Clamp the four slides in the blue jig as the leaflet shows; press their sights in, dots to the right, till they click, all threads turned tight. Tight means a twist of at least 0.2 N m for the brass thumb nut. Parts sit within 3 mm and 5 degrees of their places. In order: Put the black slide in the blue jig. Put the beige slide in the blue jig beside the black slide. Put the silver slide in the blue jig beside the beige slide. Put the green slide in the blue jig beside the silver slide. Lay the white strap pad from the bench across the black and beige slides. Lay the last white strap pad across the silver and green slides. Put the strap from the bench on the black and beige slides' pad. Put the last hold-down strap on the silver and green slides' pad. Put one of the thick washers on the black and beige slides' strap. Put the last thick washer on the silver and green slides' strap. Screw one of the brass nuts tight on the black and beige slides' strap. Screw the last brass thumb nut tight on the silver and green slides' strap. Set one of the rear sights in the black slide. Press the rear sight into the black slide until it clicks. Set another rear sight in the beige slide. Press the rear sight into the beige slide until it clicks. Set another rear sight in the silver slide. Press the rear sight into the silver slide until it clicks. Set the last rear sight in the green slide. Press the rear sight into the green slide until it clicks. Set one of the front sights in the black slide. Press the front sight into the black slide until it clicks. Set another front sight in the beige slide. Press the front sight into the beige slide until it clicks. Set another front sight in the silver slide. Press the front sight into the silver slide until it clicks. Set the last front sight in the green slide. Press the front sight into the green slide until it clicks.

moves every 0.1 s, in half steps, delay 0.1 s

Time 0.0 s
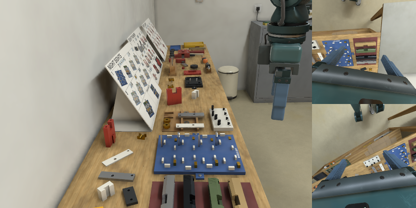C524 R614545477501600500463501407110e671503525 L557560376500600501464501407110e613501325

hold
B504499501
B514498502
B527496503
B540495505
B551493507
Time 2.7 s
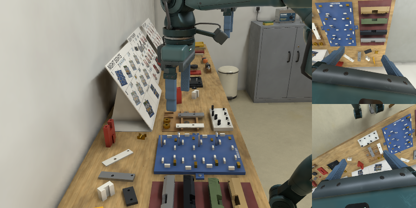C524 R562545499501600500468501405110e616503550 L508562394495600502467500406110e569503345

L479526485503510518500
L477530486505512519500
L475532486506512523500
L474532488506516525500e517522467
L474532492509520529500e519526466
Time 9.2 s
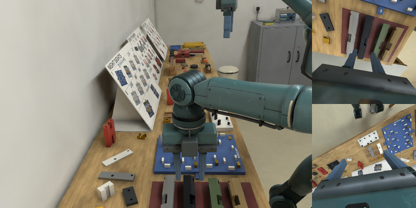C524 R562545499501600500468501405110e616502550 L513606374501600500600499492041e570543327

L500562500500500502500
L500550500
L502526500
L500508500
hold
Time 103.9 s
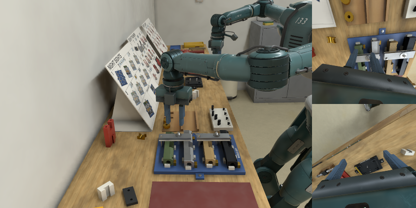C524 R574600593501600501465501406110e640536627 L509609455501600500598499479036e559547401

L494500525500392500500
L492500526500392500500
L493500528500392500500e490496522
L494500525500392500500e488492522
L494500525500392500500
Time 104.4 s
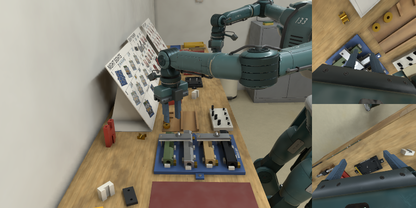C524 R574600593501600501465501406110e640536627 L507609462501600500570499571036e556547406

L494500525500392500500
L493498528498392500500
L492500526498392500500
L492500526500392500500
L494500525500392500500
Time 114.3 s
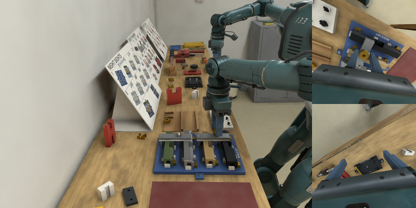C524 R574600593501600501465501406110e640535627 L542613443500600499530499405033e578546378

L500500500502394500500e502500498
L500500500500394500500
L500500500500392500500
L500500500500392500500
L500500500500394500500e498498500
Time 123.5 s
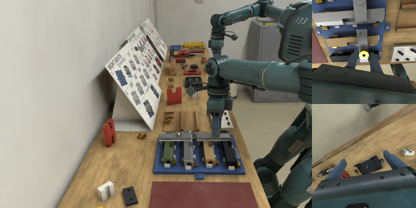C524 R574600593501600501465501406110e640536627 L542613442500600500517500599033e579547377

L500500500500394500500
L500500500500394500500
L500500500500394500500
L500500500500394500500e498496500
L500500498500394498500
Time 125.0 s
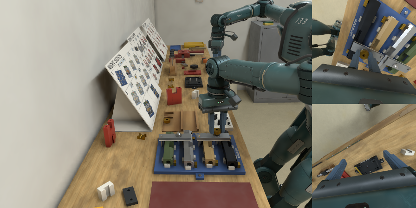C524 R574600593501600501465501406110e640536627 L542613442501600500401501512024e579547378

L500502500500612502500
L500502500500614500500
L500502500500614500500e498496500
L500502500500614500500
L500500500500612500500
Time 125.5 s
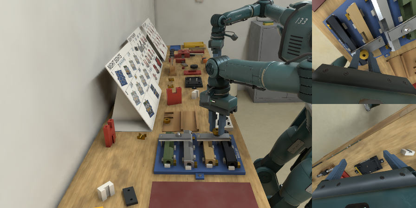C524 R574600593501600501465501406110e640536627 L542613442500600500461501592024e579547378

L500500500500612500500
L500500500500612500500e500494498
L500500500500614500500
L500500500500614500500
L500500500500612500500
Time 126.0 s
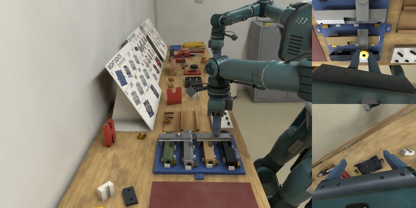C524 R574600593501600501465501406110e640536627 L542613442500600500551500586024e579546378

L500500500500612500500
L500500500500614500500e500496498
L500500500500614500500
L500500500500614500500
L500500500500614500500
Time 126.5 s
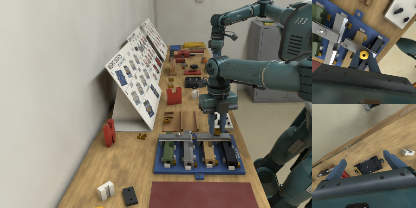C524 R574600593501600501465501406110e640536627 L542613442500600500599500488024e579546378

L500500500500614500500e498496500
L500500500500612500500
L500500500500612500500
L500500500500612500500
L500500500500614500500e498496500
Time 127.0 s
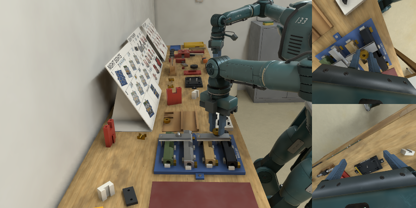C524 R574600593501600501465501406110e640536627 L542613442500600500550500413024e579546378

L500500500500614500500
L500500500500612500500
L500500500500612500500
L500500500500588500500
L500500500500544500500
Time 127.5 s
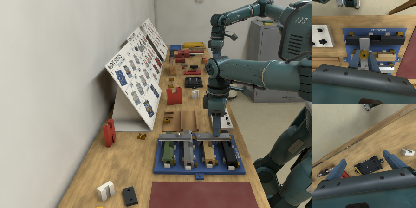C524 R574600593501600501465501406110e640536627 L542613442500600500453500412024e579546378

L500500500500512500500
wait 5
L498502500
hold
hold
hold
L500502500500500500510
L500502500500500500509
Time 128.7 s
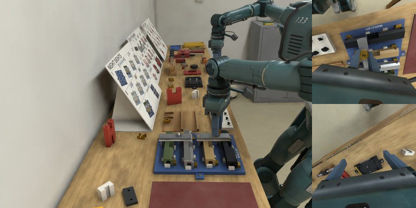C524 R574600593501600501465501406110e640536627 L542613442500600500451500413025e579546378

hold
hold
L500498500500474500500e496494501
L500500500500430500500
L498500500500400500500
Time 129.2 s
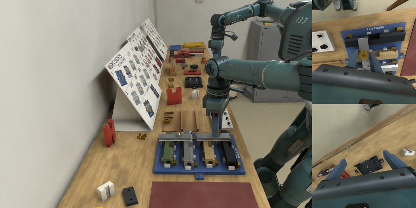C524 R574600593501600501465501406110e640536627 L542613443500600500473500404033e579546378

L500500500500390500500
L500500500500388500500e498498500
L500500500500386500500
L500500500500386500500
L500500500500386500500
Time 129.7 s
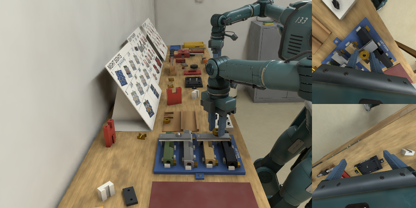C524 R574600593501600501465501406110e640536627 L542613442500600500576500435033e579546378

L500500500500386500500e498498500
L500500500500388500500
L500500500500388500500
L500500500500386500500
L500500500500386500500
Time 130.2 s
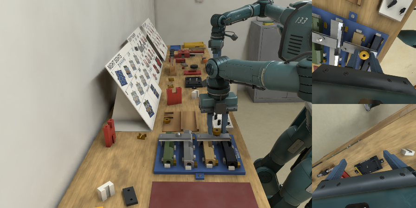C524 R574600593501600501465501406110e640536627 L542613442500600500597500523033e579547378

L500500500500386500500e500498498
L500500500500388500500
L500498500500388500500
L500500500500386500500
L500500500500386500500e498496500
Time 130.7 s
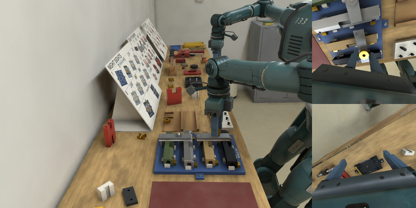C524 R574600593501600501465501406110e640536627 L542613442500600500519500598033e579547378

L500500500500386500500
L500500500500388500500
L500502500500388500500
L500500500500386500500
L500500500500386500500e498500502
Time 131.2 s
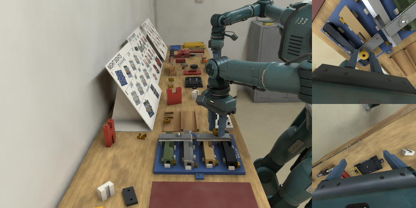C524 R574600593501600501465501406110e640536627 L542613443500600500432500573033e579548377

L500500500500388500500
L500500500500388500500
L500500500500386498500
L500500500500412500467e498496500
L500502500500456500500
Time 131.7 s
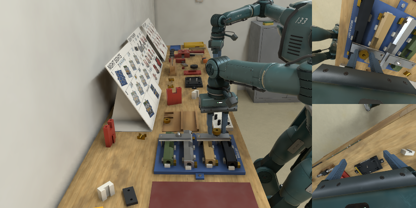C524 R574600593501600501465501406110e640536627 L542613443500600500402500481026e579548378

hold
hold
L500500500500526500500
L500500500500570500500
L500500500500602500500
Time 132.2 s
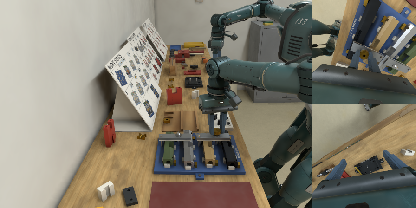C524 R574600593501600501465501406110e640536627 L542613443500600500400500502024e579547378

L500500500500612500500
L498500500500612500500e498494500
L498500500500612500500
L498500500500614500500
L498500500500614500500
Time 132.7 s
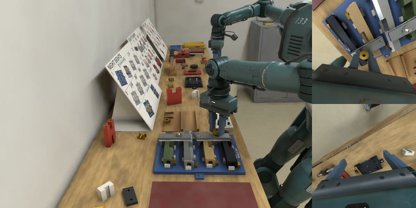C524 R574600593501600501465501406110e640536627 L542613442500600500451500587024e579547378

L498500500500614500500
L498500500500612500500e498494500
L498500500500612500500
L498500500500612500500
L498500500500614500500
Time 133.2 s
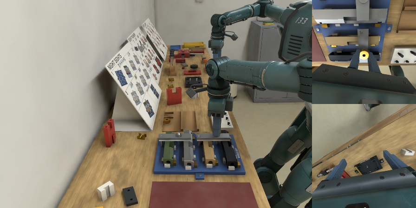C524 R574600593501600501465501406110e640536627 L542614442500600500559500581024e579547378

L498500500500614500500
L498500500500614500500e498494500
L498500500500614500500
L498500500500612500500
L498500500500612500500
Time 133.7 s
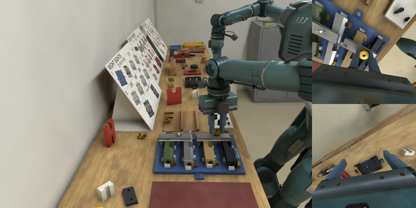C524 R574600593501600501465501406110e640536627 L542614442500600500599500490024e579546378

L500500500500614500500
L500500500500614500500e498496500
L500500500500612500500
L500500500500612500500
L500500500500614500500
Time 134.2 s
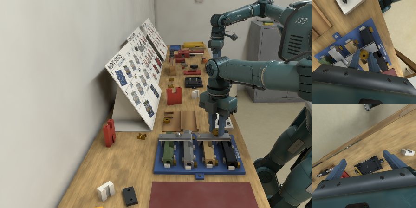C524 R574600593501600501465501406110e640536627 L542614442500600500550500414024e579546378

L500498500500614500500e498496500
L500498500500614500500
L500498500500614500500
L500498500500588500500
L500498500500544500500
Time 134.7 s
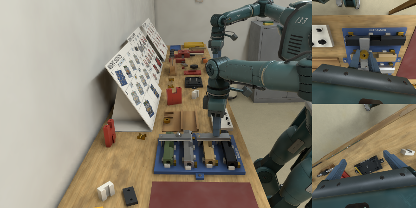C524 R574600593501600501465501406110e640536627 L542614442500600500456500410024e579546378

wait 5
L500496500
hold
hold
L500496500500500500510
L500496500500500500509
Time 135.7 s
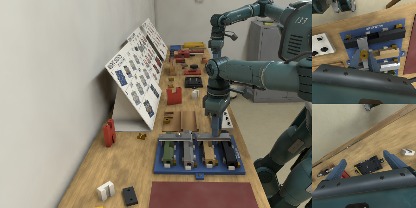C524 R574600593501600501465501406110e640536627 L542614442500600500451500413027e579546378

hold
hold
L500502500500476500500
Re500502500 L500502500500434500500e500494500
L500500500500406500500
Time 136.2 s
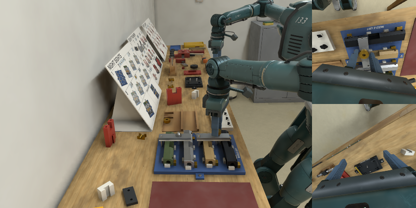C524 R574600593501600501465501406110e640536627 L542613442500600500471500404033e579546378

L500500500500396500500
L500500500500394500500
L500500500500394500500
L500500500502394500500e500498498
L500500500502394500500
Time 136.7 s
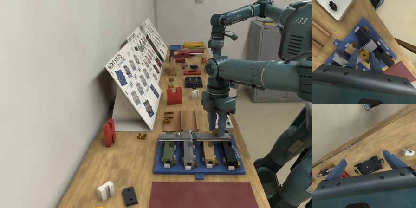C524 R574600593501600501465501406110e640536627 L542613443500600500563500422033e579546378

L500500500500394500500
L500500500500396500500
L500500500500396500500
L500500500500394500500e498498500
L500500500500394500500
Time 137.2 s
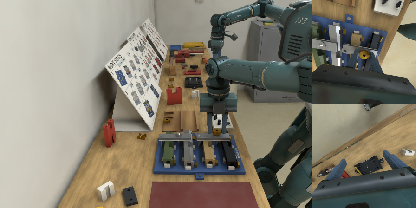C524 R574600593501600501465501406110e640536627 L542613442500600500598500518033e579546378

L500500500500394500500
L500500500500394500500
L500500500500394500500e500498498
L500500500500394500500
L500500500500394500500
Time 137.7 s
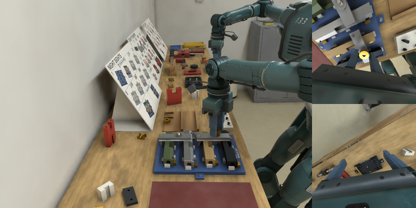C524 R574600593501600501465501406110e640536627 L542613442500600500548500588033e579547378

L500500500500396500500
L500500500500396500500
L500500500500394500500e498496500
L500500500500394500500
L500498500500394500500
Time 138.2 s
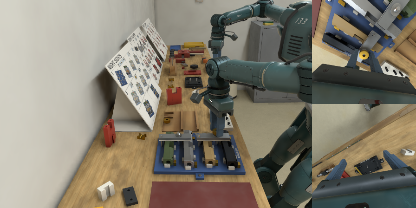C524 R574600593501600501465501406110e640536627 L542613443500600500455500589033e579547378

L500500500500394500500
L500500500500394500500
L500500500500394500500e498496500
L500500500500418500500
L500500500500460500500
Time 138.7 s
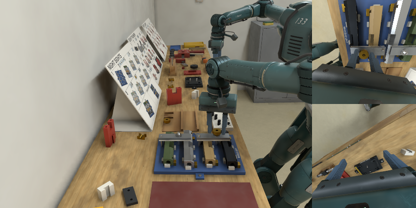C524 R574600593501600501465501406110e640536627 L542613443500600500401500515033e579547378

hold
hold
L500500500500500500467
L500502500
hold
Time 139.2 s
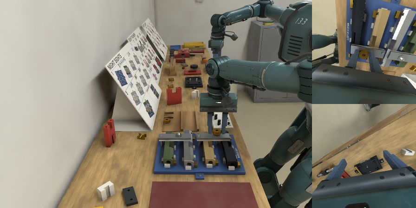C524 R574600593501600501465501406110e640536627 L542613442500600500401500514026e579547378

hold
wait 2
L498502500500524500500
L498502500500564500500
L498502500500594500500
L500502500500604500500
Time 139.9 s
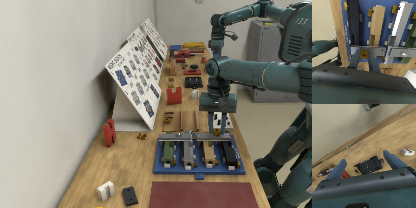C524 R574600593501600501465501406110e640536627 L542613442500600500414500551026e579547378

L500502500500608500500
L498502500500608500500e498494500
L498502500500606500500
L498502500500604500500
L498502500500604500500
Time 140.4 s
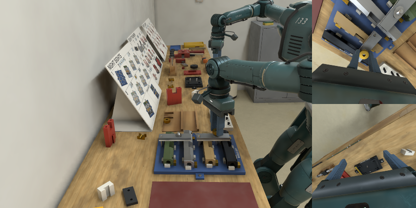C524 R574600593501600501465501406110e640536627 L542613442500600500485500599026e579547378

L500502500500606500500
L500502500500606500500e498494500
L498502500500606500500
L498500500500604500500
L498500500500606500500
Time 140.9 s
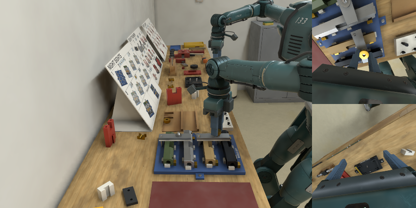C524 R574600593501600501465501406110e640536627 L542613442500600500579500561026e579546378

L500500500500606500500
L500500500500604500500
L498500500500604500500e498494500
L498500500500606500500
L498500500500606500500
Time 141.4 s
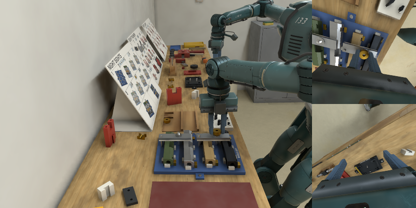C524 R574600593501600501465501406110e640535627 L542613442500600500598500478026e579546378

L500500500500606500500
L500500500500606500500
Re502500500 L500500500500606500500e500494500
L498500500500582500500
L500500500500544500500
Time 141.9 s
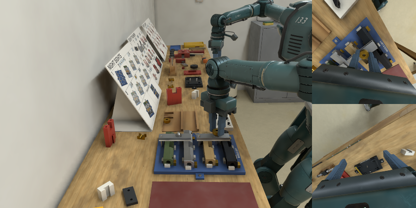C524 R574600594501600501465501406110e640536627 L542613442500600500539500408026e578546378

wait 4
L500502500
hold
hold
L502502500500528500500
L502502500500550500500
